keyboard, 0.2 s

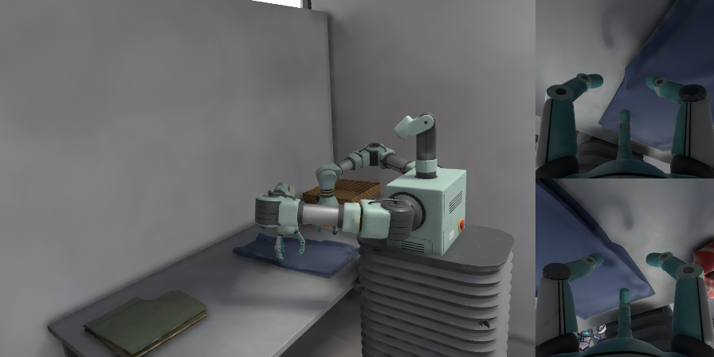R 218 634 1600, 1 100 0, 99 -1 -15, 69, tips 0 -43 147, 37 21 146, -37 21 147. L 23 644 1398, -1 100 -4, -40 3 92, 69, tips 0 42 147, 37 -21 147, -37 -21 146. Base. Camera 1492, -2 24 97, 100 8 0

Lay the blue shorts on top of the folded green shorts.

R> a16 f8 w10 L> a8 f5 w8 i1 e1
